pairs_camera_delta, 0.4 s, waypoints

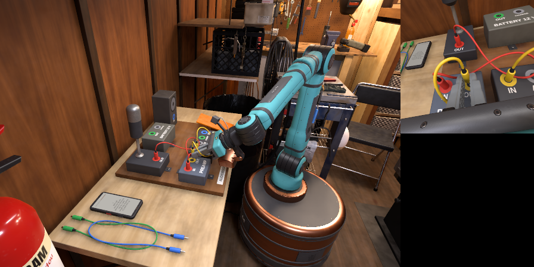R -19 75 853, -84 39 37, 15 -50 85, 11. Camera 596, 2 -86 -51

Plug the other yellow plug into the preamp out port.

position x=-2 y=+6 z=+6 rotation rx=+0.1 ry=-0.8 rz=+1.5 grip=-11
